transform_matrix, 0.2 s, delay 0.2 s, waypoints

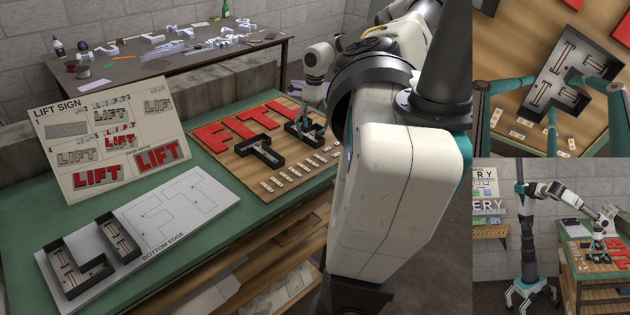R 127 -688 889, 0 0 -100, -62 -78 0, 57, tips 0 -37 199, 29 19 199, -28 18 199. Base. Camera 98 352 1549, 23 -76 -60, -96 -27 -3
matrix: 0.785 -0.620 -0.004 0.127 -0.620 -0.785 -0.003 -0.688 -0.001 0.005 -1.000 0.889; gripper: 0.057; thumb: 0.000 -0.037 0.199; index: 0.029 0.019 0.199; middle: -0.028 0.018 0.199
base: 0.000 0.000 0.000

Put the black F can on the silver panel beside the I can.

matrix: 0.785 -0.620 -0.004 0.127 -0.620 -0.785 -0.003 -0.688 -0.001 0.005 -1.000 0.895; gripper: 0.043; thumb: 0.000 -0.011 0.193; index: 0.005 -0.001 0.191; middle: -0.005 0.000 0.191
base: 0.000 0.000 0.001
